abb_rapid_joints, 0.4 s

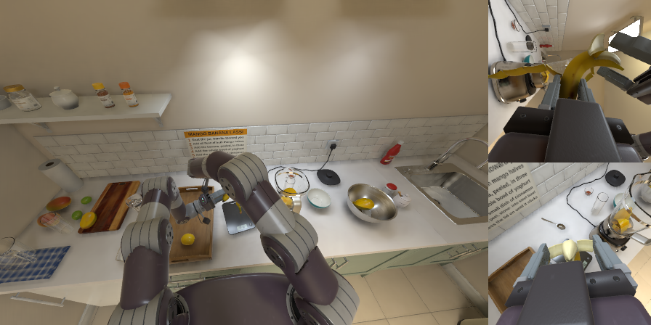R joints -38 48 -3 83 124 -59 -78, 563 8 1304, 52 -49 -70, -55 -82 16, 86. L joints 8 73 10 91 -75 -97 85, 518 36 1209, 37 -91 15, -23 7 97, 36. Torso joints 989. Base. Head -6 43. Camera 27 -6 1870, 73 -7 -68, -10 -99 0
T_ROB_R: MoveAbsJ [-38.4,48.4,-2.8,82.8,124.3,-58.8,-77.9], vmax, fine, tool0;
T_ROB_R: g_MoveTo 86.0;
T_ROB_L: MoveAbsJ [7.6,73.2,9.7,91.4,-74.6,-97.3,84.7], vmax, fine, tool0;
T_ROB_L: g_MoveTo 36.2;
Set_torso [988.6];
Set_base [0.0,0.0,0.0];
Set_head [-5.8,43.1];

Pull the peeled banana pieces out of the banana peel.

T_ROB_R: MoveAbsJ [-37.5,49.1,-2.3,82.7,123.6,-57.8,-77.5], vmax, fine, tool0;
T_ROB_R: g_MoveTo 69.8;
T_ROB_L: MoveAbsJ [7.6,73.3,9.7,91.3,-74.6,-97.5,84.7], vmax, fine, tool0;
T_ROB_L: g_MoveTo 26.4;
Set_base [0.0,-0.1,0.0];
Set_head [-5.8,43.0];
